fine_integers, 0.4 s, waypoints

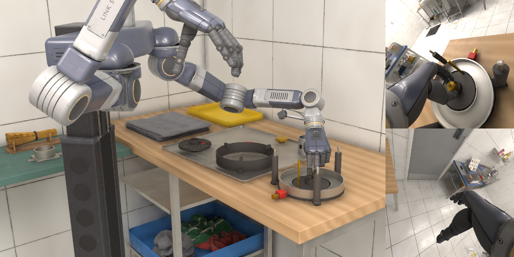R 368 -430 490, 0 0 -100, 100 0 0, 96, tips 15 -12 123, 21 106 124, 4 106 125, -13 107 122, -28 104 102. L 563 160 56, 0 1 -100, -16 99 1, 25, tips 17 -26 125, 23 -67 125, 6 -66 125, -10 -42 56, -22 -42 51. Base. Camera 578 -1342 647, -25 93 -28, 97 25 -4
36775,-42957,48980,-22188,-22199,14,9600,1496,-1203,12307,2111,10564,12424,395,10632,12533,-1254,10667,12163,-2814,10435,10223,56282,15984,5627,2443,-31311,-106,2539,1690,-2581,12460,2348,-6663,12511,583,-6577,12509,-986,-4196,5623,-2177,-4165,5126,0,0,0

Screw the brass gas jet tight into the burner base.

36719,-42888,49024,-22189,-22201,20,9600,1492,-1200,12307,2112,10562,12425,393,10631,12533,-1256,10666,12164,-2815,10434,10224,56195,15990,5616,14122,-28038,-41,2981,1599,-2403,12464,2334,-6859,12516,584,-6863,12519,-982,-4038,6084,-2177,-4115,5477,-7,7,2
